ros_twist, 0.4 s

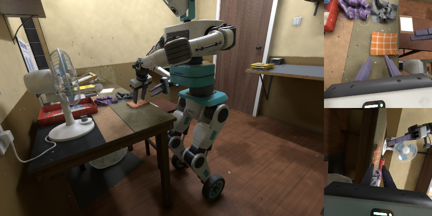R 197 -261 800, 97 15 -20, 19 4 98, 29. L 357 -131 819, 0 -47 -88, -97 -23 12, 50. Base. Camera 707 748 1134, -47 -80 -38, -85 53 -6

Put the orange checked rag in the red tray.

right_twist: {linear: {x: 0.022, y: 0.065, z: -0.064}, angular: {x: 0.02, y: -0.10, z: -0.26}}
right_gripper: {position: 0.029}
left_twist: {linear: {x: -0.004, y: -0.109, z: -0.029}, angular: {x: 0.06, y: -0.16, z: -0.30}}
left_gripper: {position: 0.050}
cmd_vel: {linear: {x: 0.000, y: 0.000}, angular: {z: 0.000}}
